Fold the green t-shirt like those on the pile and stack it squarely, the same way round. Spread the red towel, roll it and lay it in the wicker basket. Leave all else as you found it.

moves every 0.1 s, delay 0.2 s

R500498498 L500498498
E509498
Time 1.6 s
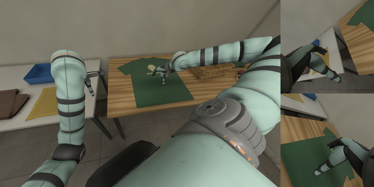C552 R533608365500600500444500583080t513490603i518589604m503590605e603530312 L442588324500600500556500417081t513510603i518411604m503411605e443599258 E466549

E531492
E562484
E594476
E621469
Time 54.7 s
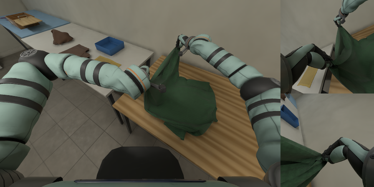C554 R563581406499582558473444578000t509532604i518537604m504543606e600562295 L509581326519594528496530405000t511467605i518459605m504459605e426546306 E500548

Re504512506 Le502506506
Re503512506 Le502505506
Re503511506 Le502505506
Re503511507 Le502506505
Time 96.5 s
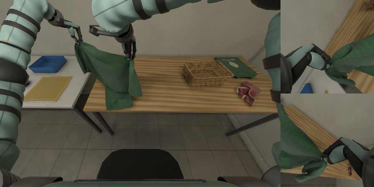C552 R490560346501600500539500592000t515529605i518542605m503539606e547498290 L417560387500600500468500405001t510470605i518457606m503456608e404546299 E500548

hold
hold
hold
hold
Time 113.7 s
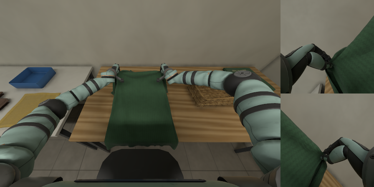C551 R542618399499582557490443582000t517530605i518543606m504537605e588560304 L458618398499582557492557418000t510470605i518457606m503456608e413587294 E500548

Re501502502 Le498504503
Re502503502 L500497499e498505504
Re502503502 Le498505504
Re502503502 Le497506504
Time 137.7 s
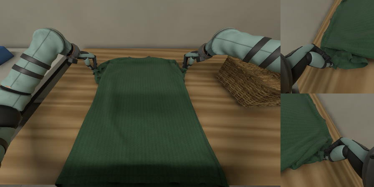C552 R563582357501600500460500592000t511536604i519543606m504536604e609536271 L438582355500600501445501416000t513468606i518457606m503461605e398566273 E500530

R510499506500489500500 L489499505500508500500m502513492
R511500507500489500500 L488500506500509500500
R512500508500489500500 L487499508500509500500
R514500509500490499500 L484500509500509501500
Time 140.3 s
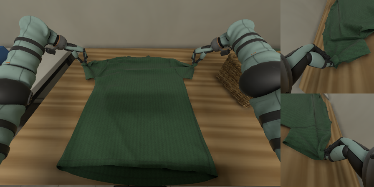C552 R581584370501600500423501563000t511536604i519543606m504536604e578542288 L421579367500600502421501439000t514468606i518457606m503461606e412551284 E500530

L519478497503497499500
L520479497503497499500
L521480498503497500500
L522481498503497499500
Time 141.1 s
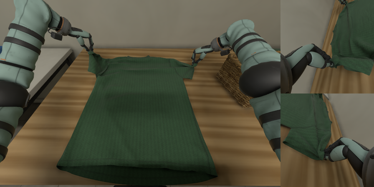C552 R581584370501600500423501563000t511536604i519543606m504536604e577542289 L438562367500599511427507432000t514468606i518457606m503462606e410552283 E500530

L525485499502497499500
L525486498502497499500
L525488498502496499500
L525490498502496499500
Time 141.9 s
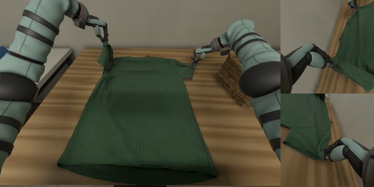C552 R581584370501600500423501563000t511536604i519543606m504536604e577542289 L460551367500599517436513424000t514468606i518457606m503462606e418549286 E500530

L527505498502496501500
L526508498502496501500
L525510498501496501500
L524511499501496501500
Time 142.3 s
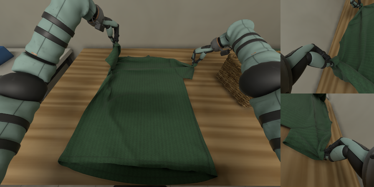C552 R581584370501600500423501563000t511536604i519543606m504536604e577542289 L472553367497598519441514421000t514468606i518457606m503462606e424550288 E500530

L523512499502496501500
L523512498502496501500
L523513498502496501500
L522514498502496501500
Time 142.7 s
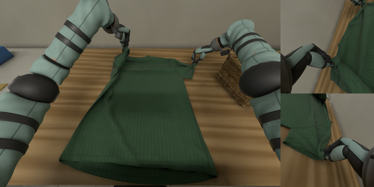C552 R581584370501600500423501563000t511536604i519543606m504536604e577542289 L483558367494598521446515417000t514468606i518457606m503462605e430552289 E500530

L522515498501496501500
L521516499500496501500
L520516499500497502500
L519518499500497502500
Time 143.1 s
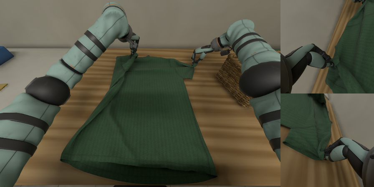C552 R581584370501600500423501563000t511536604i519543606m504536604e577542289 L493566367491597523450515414000t514468606i518457606m503462605e437555290 E500530

L518518498501497502500
L516520498501497502500
L515520499500497502500
L512519499500498502500
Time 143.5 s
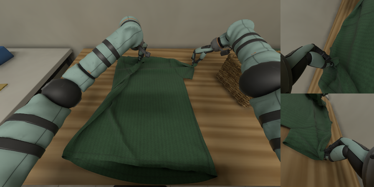C552 R581584370501600500423501563000t511536604i519543606m504536604e577542289 L502574368487597522454514412000t514468606i518457606m503462605e445557290 E500530

L509516498500498502500
L506512498
R498498495 L503506498500499500500
L500502498
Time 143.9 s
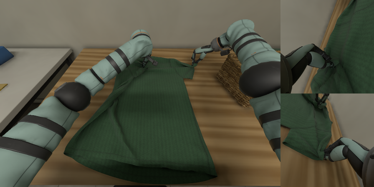C552 R581584370501600500423501563000t511536604i519543606m504536604e577542289 L508583368483596521457512410000t514468606i518457606m503462605e451560289 E500530

hold
hold
hold
hold
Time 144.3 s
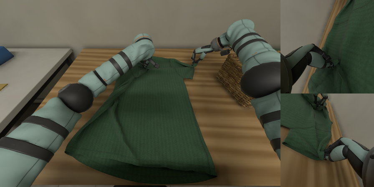C552 R581584371501600500423501563000t511536604i519543606m504536604e578542288 L509585368482596521458512410000t514468606i518457606m503462605e452560289 E500530

hold
L498498498
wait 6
L497499499
L496499499
L493499499
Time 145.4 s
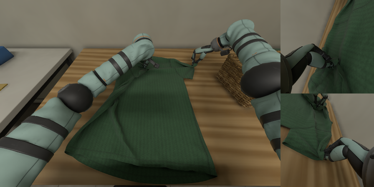C552 R581584371501600500423501563000t511536604i519543606m504536604e578542288 L509585368482596521458512410000t514468606i518457606m503462605e452560289 E500530

L491500500
L490500500
L490500500500500501500
L492500499
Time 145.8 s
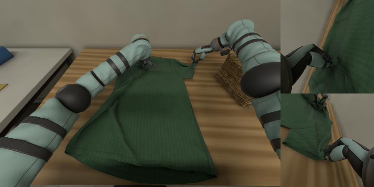C552 R581584371501600500423501563000t511536604i519543606m504536604e578542288 L506586368482596521458512410000t514468606i518457606m503462605e450561289 E500530

L495500499
L497499499
hold
hold
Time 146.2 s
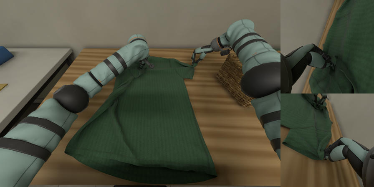C552 R581584371501600500423501563000t511536604i519543606m504536604e578542288 L503587369481596521458512410000t514468606i518457606m503462605e448562289 E500530

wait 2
Lt504465481i497521489m501509494
Lt501484492i499505496m500496498
Lt499508498i499487500m500482500
Lt499517499i499481499m500477500
Lt499521500i499481499m500479500
Lt500513501i500489500m500489500
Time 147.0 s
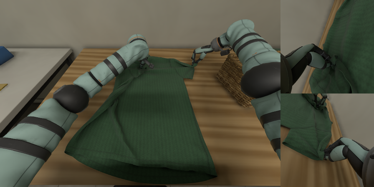C552 R581584371501600500423501563000t511536604i519543606m504536604e578542288 L503586369481596521458511410000t513467604i518453605m503456604e448562289 E500530

Lt500505500i500497500m500497500
Lt500501500
Lt500499500
hold
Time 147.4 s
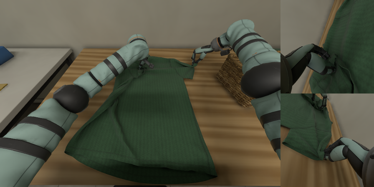C552 R581584371501600500423501563000t511536604i519543606m504536604e578542288 L503586369481596521458511410036t513485604i517436605m503436605e448562289 E500530

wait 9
L499493498500500499500
L499486498499500499500
L498475497498500498500
L496467494498500497500
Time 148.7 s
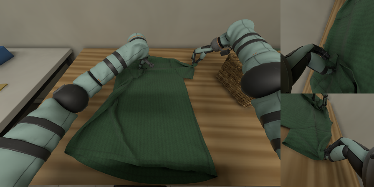C552 R581584371501600500423501563000t511536604i519543606m504536604e578542288 L503585368482596521458512410035t513485605i517437605m503437605e448561289 E500530

L485465491497502496500
L472469488496503494500
L462475486496503494500
L455481485496503495500
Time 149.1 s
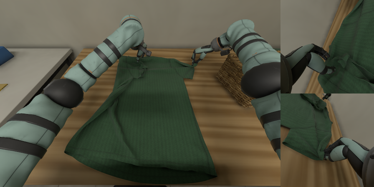C552 R581584371501600500423501563000t511536604i519543606m504536604e578542288 L499572366487598517457510410035t513484605i517437605m503437605e445557290 E500530

L453485485496503496500e460502494
L453487485496503496500
L452490484496503496500
L451494484496503496500
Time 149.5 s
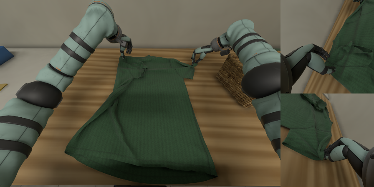C552 R581584371501600500423501563000t511536604i519543606m504536604e579542288 L481564360496599512453509412035t513484605i517437605m503437605e428558288 E500530

L451497484496505498500
L452499484496506500500
L453499484495507500500
L453499485495507500500
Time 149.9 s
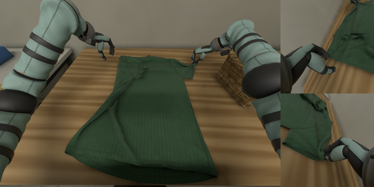C552 R581584371501600500423501563000t511536604i519543606m504536604e580542288 L460562353500600508448507415035t513484605i517437605m503437605e411559282 E500530

L457499486496506501500
L464499488497506501500
L474498491498504500500
L485499494498502500500
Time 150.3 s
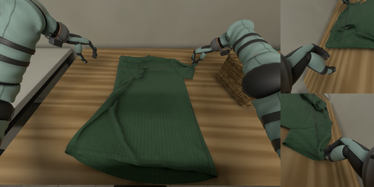C552 R581584371501600500423501563000t511536604i519543606m504536604e580542288 L441562347501600502440502420035t513484605i517437605m503437605e398559275 E500530

L493498497
hold
hold
hold
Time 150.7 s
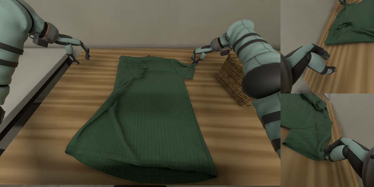C552 R581584371501600500423501563000t511536604i519543606m504536604e580542288 L435562345501600500437500422035t513484605i517437605m503437605e394558272 E500530

hold
L501499499
L502499499
hold
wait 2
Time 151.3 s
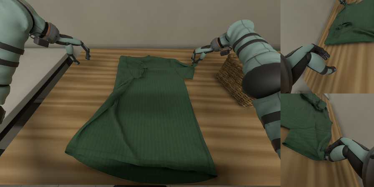C552 R581584371501600500423501563000t511536604i519543606m504536604e580542288 L435563345501600500437500422035t513484605i517437605m503437605e395558272 E500530

R498495496e510503496
R497492496501500500500e520504492
R494488494502500501500e526503491
R491481494503501501500e522499489
R487479493503501500500
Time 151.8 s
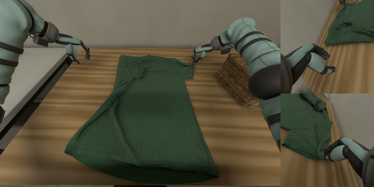C552 R581583371501600500423501563000t511536604i519543606m504536604e585542286 L435562345501600500437500422035t513484605i517437605m503437605e395558272 E500530

R482477494503501501500
R480478496503501501500
R480479497503501501500
R480480496503501501500
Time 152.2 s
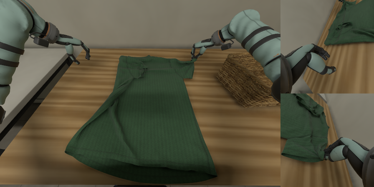C552 R575575370500600504424498565000t511536604i519543606m504536604e595541282 L435562345501600500437500422035t513484605i517437605m503437605e395558272 E500530

R479480496503501501500
R478481497503502501500
R477482498503503501500
R477483498502503500500
